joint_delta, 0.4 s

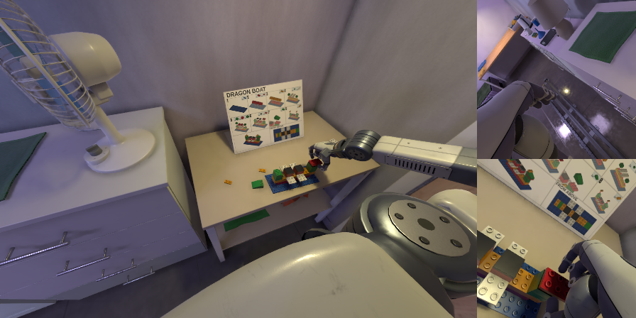R joints 81 115 -106 120 57 -34 38, 343 -539 83, 0 0 -100, 96 -27 0, 24, tips 15 20 107, 17 72 107, 6 45 63, -10 43 56, -22 42 51. L joints -4 143 56 115 124 -115 112, 323 242 522, -5 4 -100, -45 -89 -2, 96, tips 15 12 123, 21 -106 124, 4 -106 125, -13 -107 122, -28 -104 102. Torso joints 631. Base. Head -29 48. Camera 119 -39 601, 58 -33 -74, -49 -87 0

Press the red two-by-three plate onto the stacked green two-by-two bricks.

R513466527481528465492501t501500499i500502500m500499510r500498506l501498508 L499502500496499499497500 T498 B500500500 E500500
